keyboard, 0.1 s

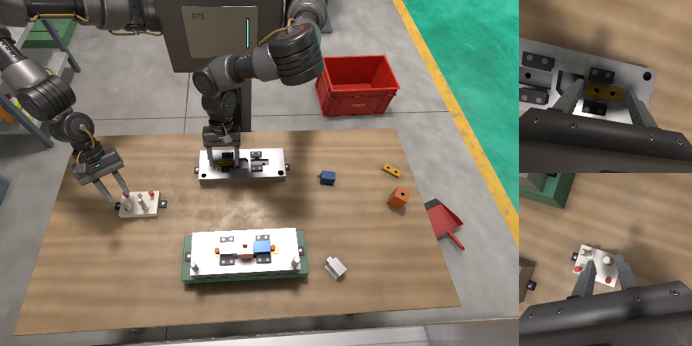R -370 726 338, 28 87 -42, -83 0 -55, 34. L -88 781 484, 2 93 -35, -100 0 -6, 71. Camera 836, 3 87 49, 100 -3 0

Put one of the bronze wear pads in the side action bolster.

L> r2 w1
